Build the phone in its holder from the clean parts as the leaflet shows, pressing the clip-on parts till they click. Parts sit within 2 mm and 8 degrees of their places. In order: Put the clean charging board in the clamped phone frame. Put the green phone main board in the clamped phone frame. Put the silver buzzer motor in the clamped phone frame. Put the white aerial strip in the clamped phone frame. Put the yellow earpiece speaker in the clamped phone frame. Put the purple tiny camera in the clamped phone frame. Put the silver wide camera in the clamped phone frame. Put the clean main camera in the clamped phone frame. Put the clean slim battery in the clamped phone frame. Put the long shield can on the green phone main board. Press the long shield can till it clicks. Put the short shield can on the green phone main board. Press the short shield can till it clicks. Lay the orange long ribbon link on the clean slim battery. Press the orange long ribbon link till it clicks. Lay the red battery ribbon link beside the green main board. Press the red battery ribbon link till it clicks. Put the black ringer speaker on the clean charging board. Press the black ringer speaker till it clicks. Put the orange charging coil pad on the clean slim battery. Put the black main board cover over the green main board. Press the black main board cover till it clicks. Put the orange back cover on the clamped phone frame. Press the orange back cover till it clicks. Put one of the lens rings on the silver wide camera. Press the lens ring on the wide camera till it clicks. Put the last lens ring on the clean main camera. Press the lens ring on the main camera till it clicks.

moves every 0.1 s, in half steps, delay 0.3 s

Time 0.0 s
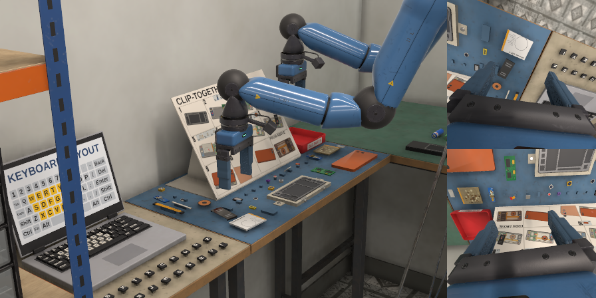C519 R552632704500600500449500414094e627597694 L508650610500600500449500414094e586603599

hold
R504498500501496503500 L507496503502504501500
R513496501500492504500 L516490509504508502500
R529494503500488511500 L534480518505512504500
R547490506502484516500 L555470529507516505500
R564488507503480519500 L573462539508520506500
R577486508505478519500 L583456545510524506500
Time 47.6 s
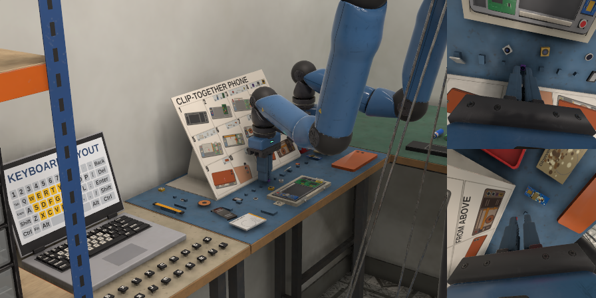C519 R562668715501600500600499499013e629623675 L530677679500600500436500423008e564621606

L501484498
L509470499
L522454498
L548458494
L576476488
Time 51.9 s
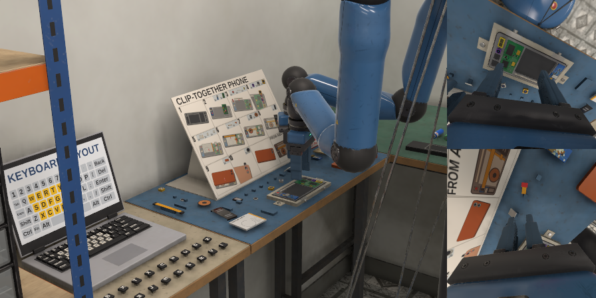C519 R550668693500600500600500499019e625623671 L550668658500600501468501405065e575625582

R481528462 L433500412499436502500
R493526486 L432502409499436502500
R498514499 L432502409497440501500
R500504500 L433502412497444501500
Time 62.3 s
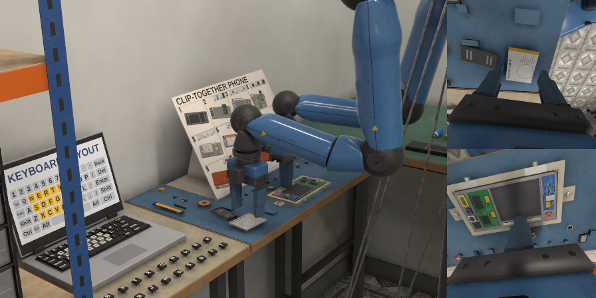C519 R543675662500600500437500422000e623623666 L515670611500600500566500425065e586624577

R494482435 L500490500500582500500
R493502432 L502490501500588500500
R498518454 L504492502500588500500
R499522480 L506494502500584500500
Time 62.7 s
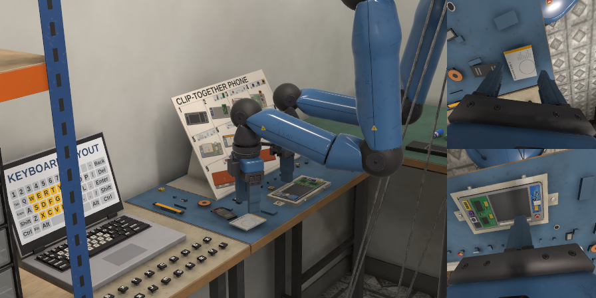C519 R543669653500600500437500422000e621622664 L515667611500600500519500402065e586624577

R500518496 L507494505500576500500
R500512500 L510496508500564500500
R500510500 L510502508498544499500
R500510500 L507506505498526499500
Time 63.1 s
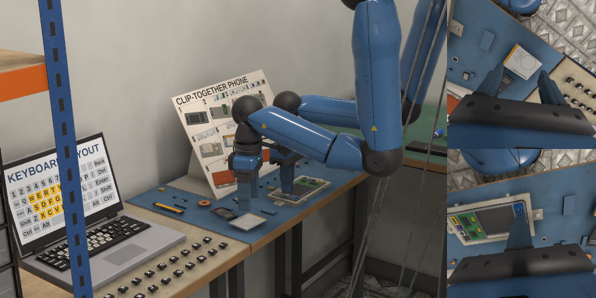C519 R542674646500600500437500422000e620622662 L516665611500600500457500410065e586624577

R500506500 L504506502500512500500
R500502500
hold
hold
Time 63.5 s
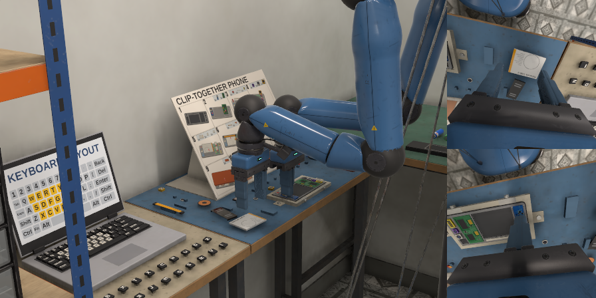C519 R542675646500600500437500422000e620622662 L517666613500600500437500422065e587624576

hold
R499502502
R497502501
R497502501
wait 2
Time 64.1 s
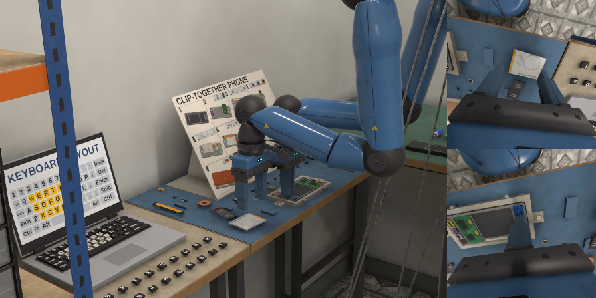C519 R542675646500600500437500422000e620622662 L517666613500600500437500422065e587624576

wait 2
R500496500
R500486500
R498476504500498500521
R490470520500494500500
R479468539500490500500
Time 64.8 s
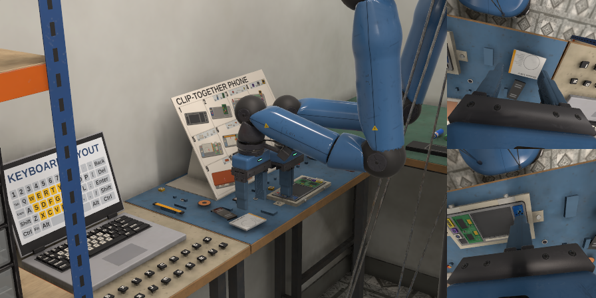C519 R542675647500600500437500422000e620622662 L517666613500600500437500422065e587624576

R467480560500484500500
R459496572500482500500
R462512571500482500500
R470522557502482501500
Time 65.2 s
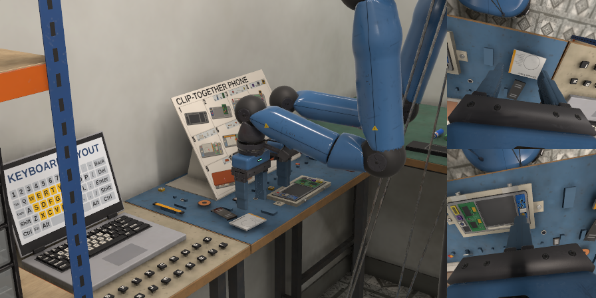C519 R539669652500600500442500419002e616621664 L517666613500600500437500422065e587624576

R483526532502488501500
R494522510500494500500
R502514501
hold
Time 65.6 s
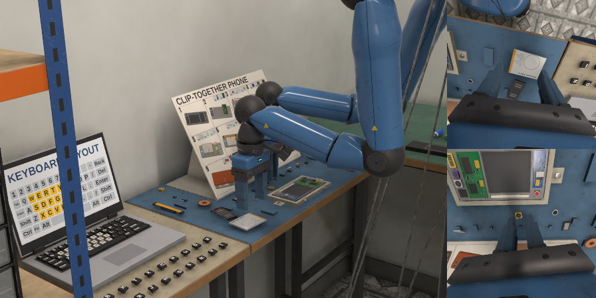C519 R531672666500600500453500412021e611619667 L517666613500600500437500422065e587624576

R500500500502500501500
hold
hold
R501504498500502500500
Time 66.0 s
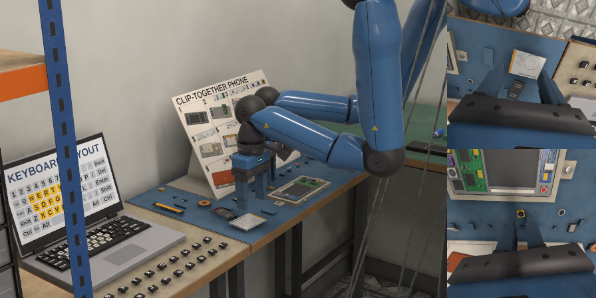C519 R531674667500600500455500411021e611619667 L517666613500600500437500422065e587624576

R501508498
R500514500500502500500
R502518501
R500516500500502500500
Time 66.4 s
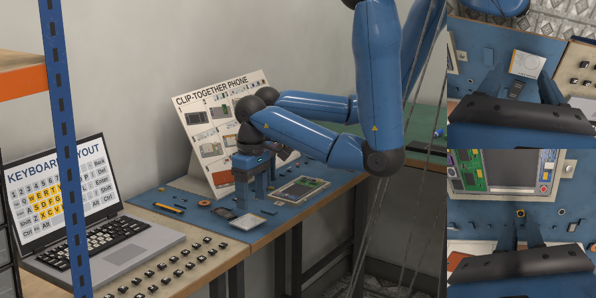C519 R531675667500600500454500411021e611619667 L517666613500600500437500422065e587624576

R500510500
R500504500
hold
hold
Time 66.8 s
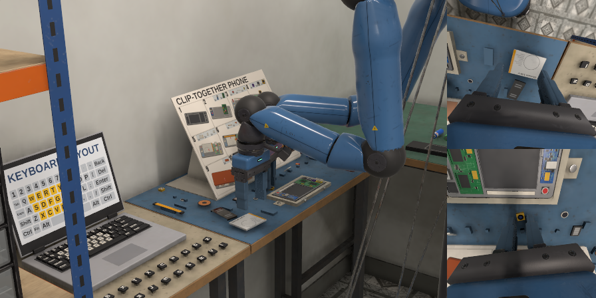C519 R531678667500600500453500412021e611619667 L517666613500600500437500422065e587624576

R500500500500500500489 L500498500500480500500
L500500500500458500500
L500500500500440500500
L500502500500428500500
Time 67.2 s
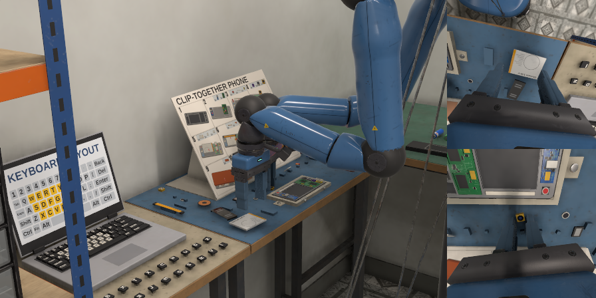C519 R531679667500600500453500412021e611619667 L517666613500600500439500421065e587624576

L498504499500418500500
R500496500 L497506497500412500500
R500484500500500500496 L495510496500412500500
R504470502500502500500 L495514496500414500500
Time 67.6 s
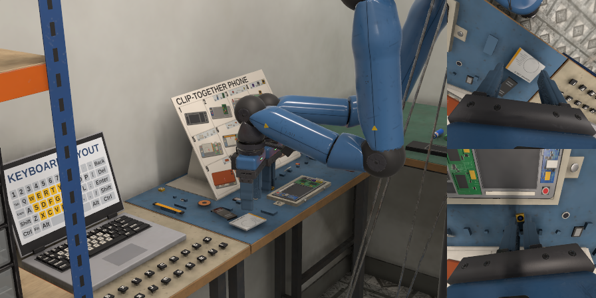C519 R531679667500600500453500412013e611619667 L517666613500600500483500401065e586624576

R520454508500506500500 L493518495500422500500
R542444519500510500500 L492520492502434501500
R571460534500514500500 L493518495502454501500
R591486542498516499500 L499514497500474500500
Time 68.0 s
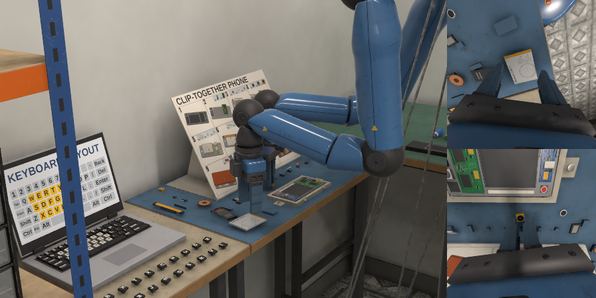C519 R531674667500600500452500412013e612620667 L516669612500600500547500412065e586624577

R593510543501516498500 L500508500500488500500
R580524537501516498500 L500502500
R547532522500512500500
R517532507500506500500
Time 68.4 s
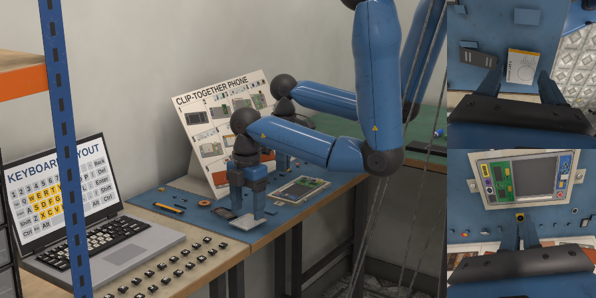C519 R545667673499600499444499417013e624623668 L515673611500600500571500429065e586624577

R502522501
R500512500
R500506500
hold
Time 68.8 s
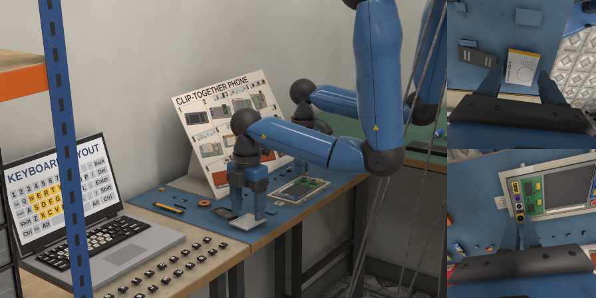C519 R556674679500600500437500422013e635624668 L515673611500600501572500430065e587624577

R500500500
R500502500
hold
hold
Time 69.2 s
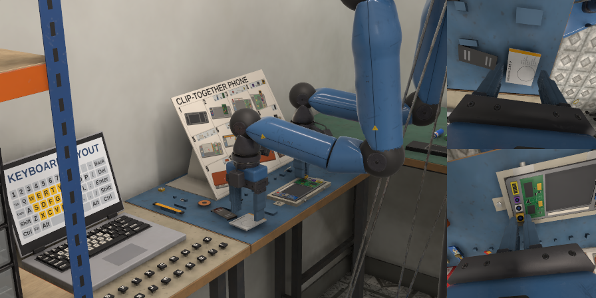C519 R556675679500600500437500422013e635624668 L515673611500600501572500430065e586624577

hold
L501504498
R501500498 L501508498497500501500
R501502498 L500514500
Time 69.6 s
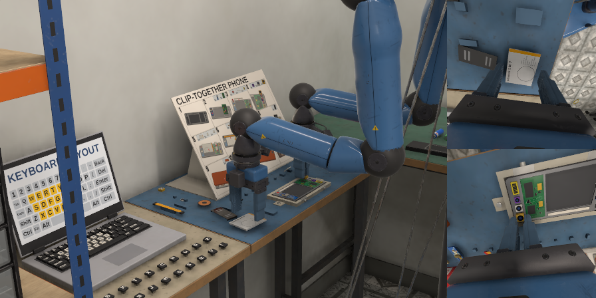C519 R556676679500600500437500422013e635624668 L515673611500600501572500430065e587624577

R500504500 L498518499500500500500
L498516499
R500502500 L500510500
hold
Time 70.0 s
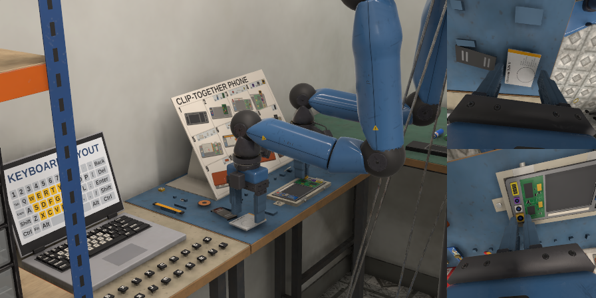C519 R556676678500600500437500422013e635624668 L515675611500600499572500430065e587624577

hold
hold
R497502501
R497500503
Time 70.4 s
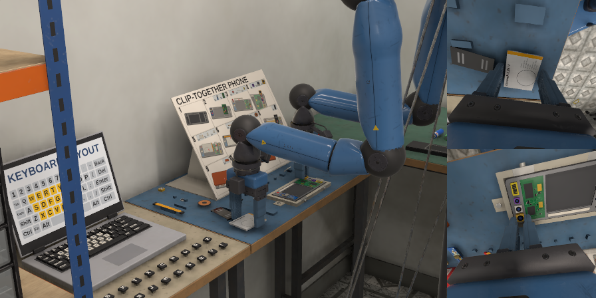C519 R556676678500600500437500422013e635624668 L515677611500600500572500430065e587624577

hold
hold
R498500499 L500500500
hold
R500502500
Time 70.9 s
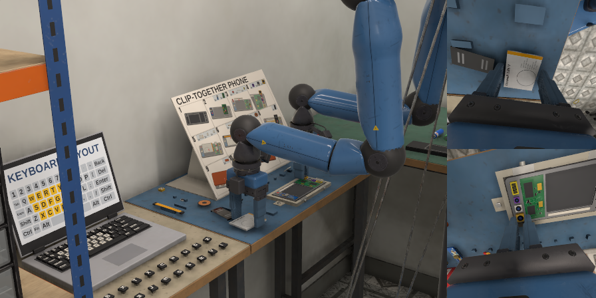C519 R556676679500600500437500422013e635624668 L515677611500600500572500430065e587624577

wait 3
R500500500501500498510 L500500500500500500489
R500500500501500498504
hold
hold
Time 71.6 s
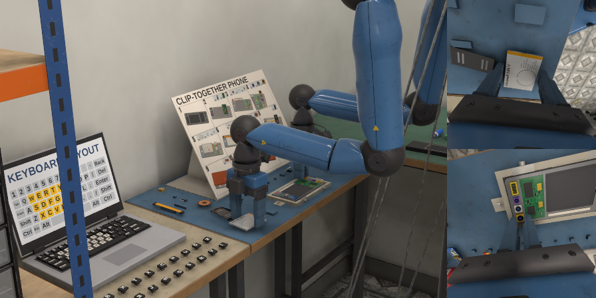C519 R556676679500600500437500422013e634624668 L515677611500600500572500430065e587624577

hold
hold
hold
L500500500500500500496
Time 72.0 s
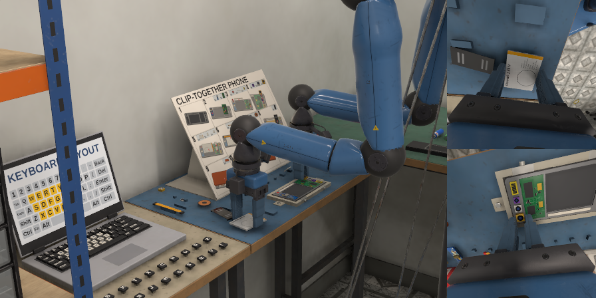C519 R556676679501600500437500422017e634624668 L515677611500600500572500430057e587624577

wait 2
R500492500 L500490500
R500478500500498500500 L500476500
R507466514500488500517 L510464513
R523462540500476500500 L527454535500498500500
R538468565500464500500 L547460558500496500500
R550484588500454500500 L565480579500496500500
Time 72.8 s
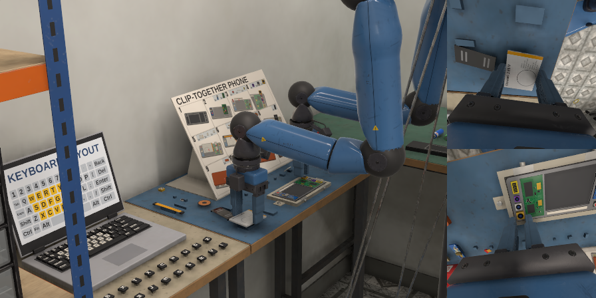C519 R556672680501600500440500420017e634624668 L515673612500600500572500430057e587624577

R558496600500448500500 L573494591500496500500
R559500602500442500500 L576500594501494498500
R557502602500438500500 L575502596503494499500
R557500602502434501500 L573500595503496499500
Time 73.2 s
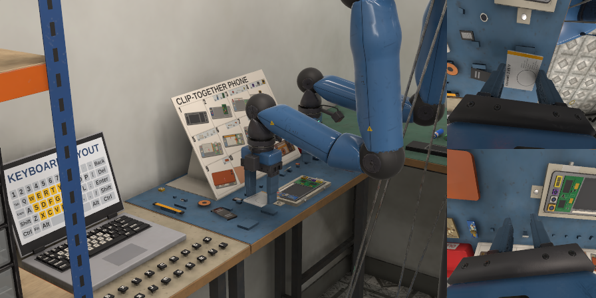C519 R566668698500600500469500405034e639624668 L528667628499600499574500433057e584624573

R559500604502434501500 L571506590501496498500
R559500604503434499500 L566516581501496498500
R559502602503436499500 L548524561503496499500
R559500602502440501500 L522530531
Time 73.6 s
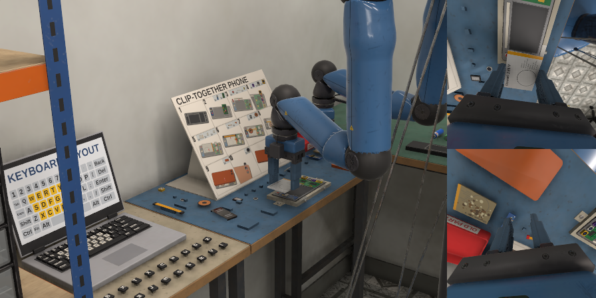C519 R579668720499600499518499402034e639624669 L544668648499600499576500435057e577624577

R555506596501446498500 L505528509501498498500
R547518584503452499500 L500518500
R533528561503462499500 L500508500
R517532531503476499500 L500504500
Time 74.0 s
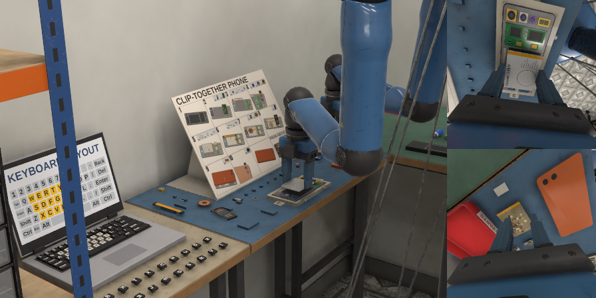C519 R592669742499600499559499419034e635624677 L551674656500600500578500437057e575625581

R505526509503488499500
hold
R500502500500498500500 L501500498
R500500500
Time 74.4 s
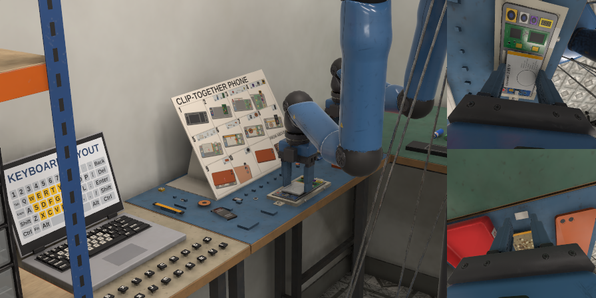C519 R596674750500600499574500432034e634623681 L550675656500600500578500437057e575625581

L500500500
hold
hold
R501502498 L500500500
R501508498501502498500 L500502500
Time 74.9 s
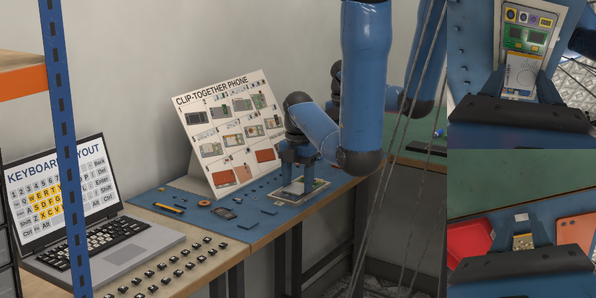C519 R596675750500600500575500434034e635623680 L551676656500600500578500437057e575625581

R499514497 L500504500502500501500
R498518499 L500504500
R500516500 L500504500
R500512500
L500502500
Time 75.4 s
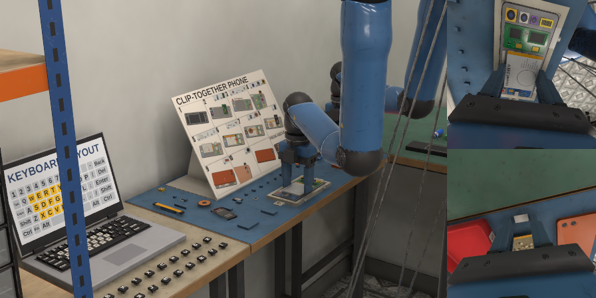C519 R596677750500600500574500433034e635623680 L550676656500600500578500437057e575625580

hold
hold
R500500500500500500489 L500500500500500500510
L500500500500500500504
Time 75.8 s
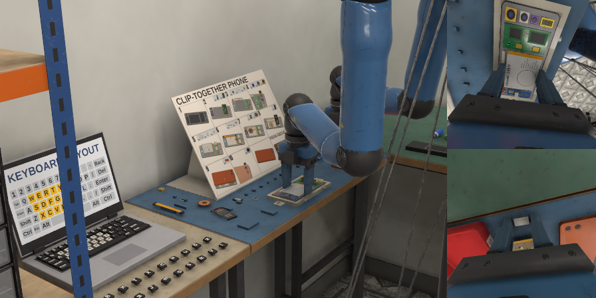C519 R596680750500600500574500433034e635623680 L550677656500600500578500437057e575624580

hold
hold
hold
hold
R500498500500500500496
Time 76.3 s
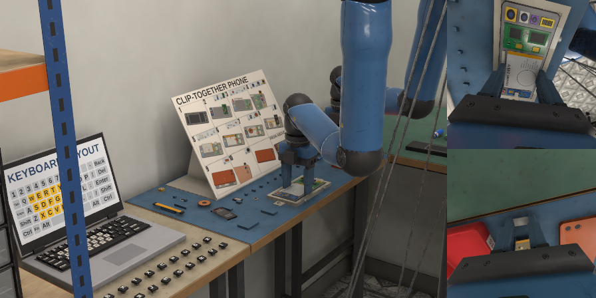C519 R596680750500600500574500433026e635623680 L550677656500600500578500437061e575625580

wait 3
L500492500
L500478500500502500500
R500492500 L482466492500512500460
R500480500 L449462481500526500460
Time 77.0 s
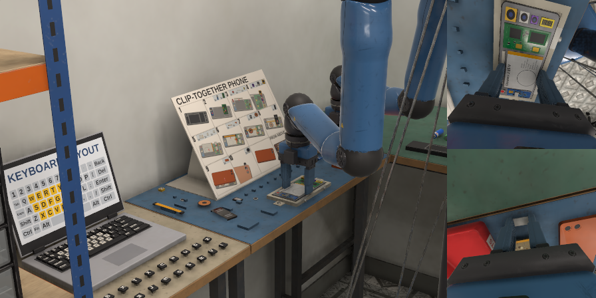C519 R596679750500600500574500433026e635623680 L550677656500600500578500437061e575625580

R498462490 L420470469500538500460
R489446474 L400484459500548500500
R476450447500498500500 L389494454499554502500
R465472416 L384498452499560502469
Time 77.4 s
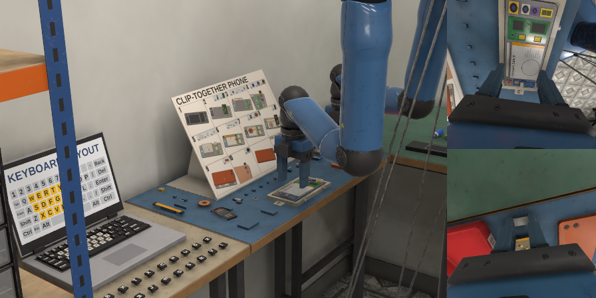C519 R596676750500600500574500433026e635623680 L543669653500600501568500427061e575625581

R460490397 L383500454497564501500
R457498394497498501500 L383500458499568502500
R456500393497496501500 L382500466499570502500
R456502393 L379500474499568502500
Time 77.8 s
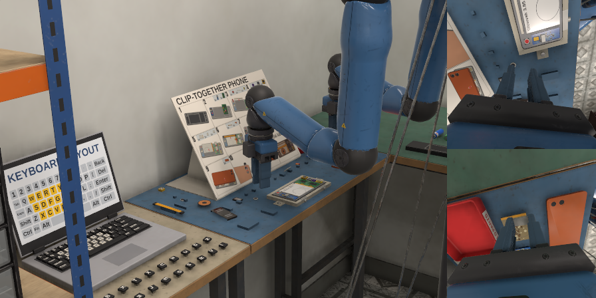C519 R590668736500600501575500434026e638624671 L519668643501600501532501405021e571624586

R456502393499498502500 L376500481499566502500
R456502393 L375500487499562502500
R456502391498498499500 L380504492499556502500
R456500393498498499500 L388508495499550502500
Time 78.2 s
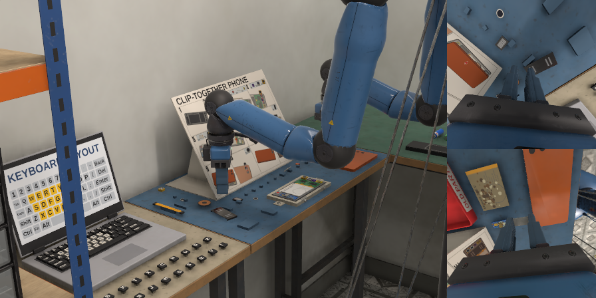C519 R581668712500600500576500435026e644625665 L493668636501600501481501402017e556622594

R456500393 L415514497499538502500
R456502393499498502500 L452522500499526502500
R460508399 L482522501500514500500
R464518409 L496510500502506501500
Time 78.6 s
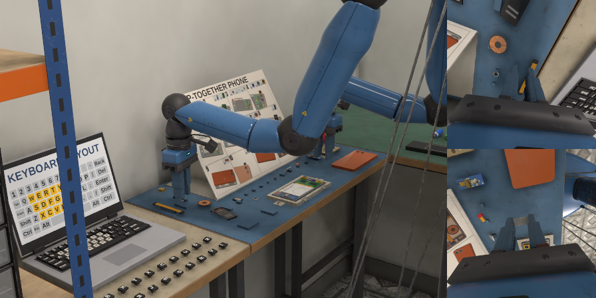C519 R571668689501600501577500436026e646624666 L468670634501600500444500417017e538615600

R475526435
R486530470 L500498500499500502500
R495526491498500499500
R498516499
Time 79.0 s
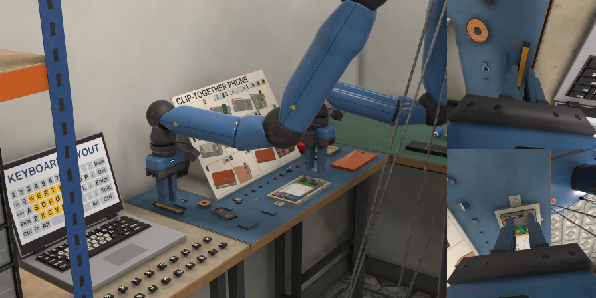C519 R563670668500600501577501437026e642625667 L464673634501600501437501423017e536614600

R500508500 L502500501
R500506500
hold
hold
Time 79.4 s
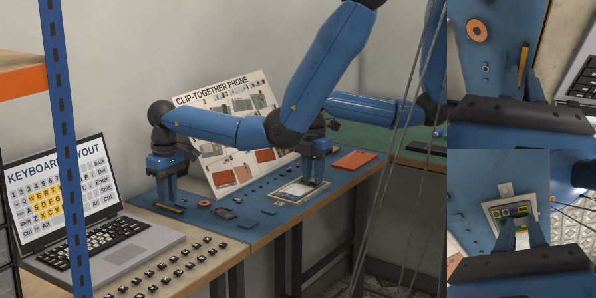C519 R562675666501600500577500437026e641625667 L464673634500600500437500423017e536614600

L500500500
hold
hold
hold
R503502499499498502500
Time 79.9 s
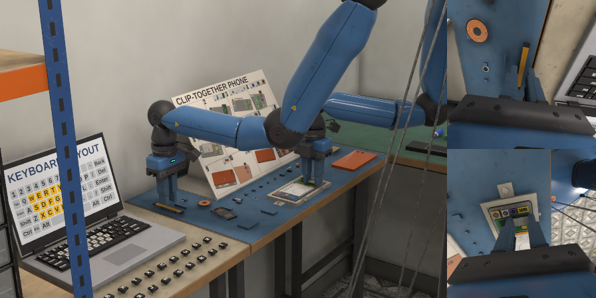C519 R562676666501600500577500437026e641625667 L464673634500600500437500423017e536614600

R501504498
R500504500500500500500
R500502500
R500502500
hold
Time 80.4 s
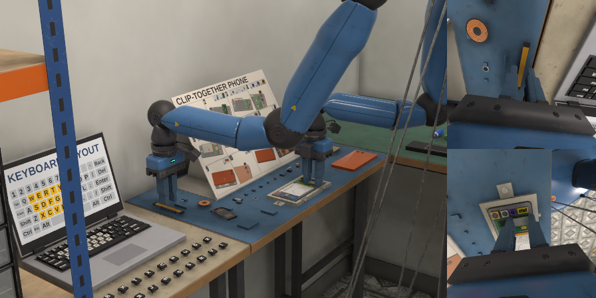C519 R562676666500600500578500437026e642625667 L464673634500600500437500423017e536614600

hold
R500502500500500500510
R500502500500500500504
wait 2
R503500499
R503496499
R502492501
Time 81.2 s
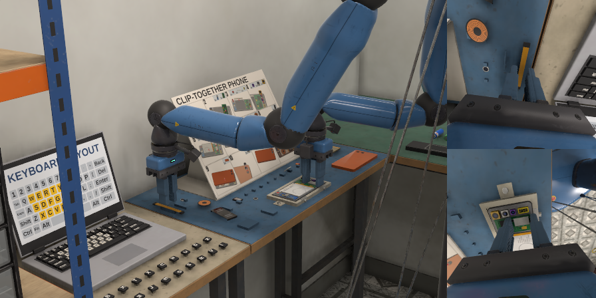C519 R562676666500600500578500437036e642625667 L464673634500600500437500423017e536614600

R500490500
hold
hold
R500498500500500500470
